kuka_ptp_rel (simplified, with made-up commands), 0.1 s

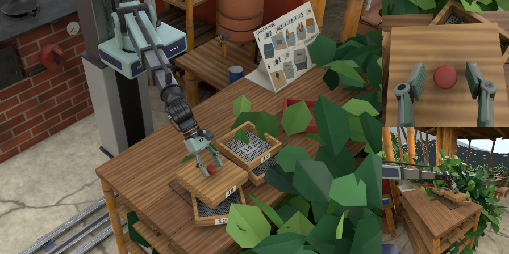R joints 25 86 101 92 21 -50 147, 793 -272 948, 66 0 -75, 0 -100 0, 56. Torso joints 671. Base. Camera 1552 -1044 2082, -56 50 -66, 69 72 -4

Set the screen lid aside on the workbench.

; hold
